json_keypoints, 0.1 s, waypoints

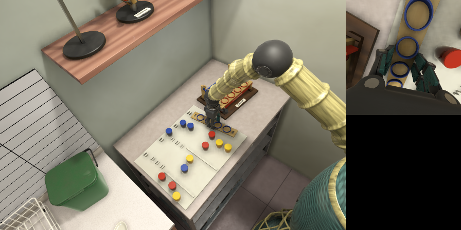R 746 -198 34, 0 0 -100, -10 100 0, 53. Base. Camera 274 438 1123, 51 -38 -77, -74 -65 -16
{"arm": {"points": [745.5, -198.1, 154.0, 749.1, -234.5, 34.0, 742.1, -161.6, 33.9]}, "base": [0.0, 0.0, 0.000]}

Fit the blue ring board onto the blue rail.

{"arm": {"points": [748.4, -203.2, 207.7, 751.8, -236.5, 87.7, 745.4, -170.3, 87.7]}, "base": [0.1, 0.0, 0.000]}
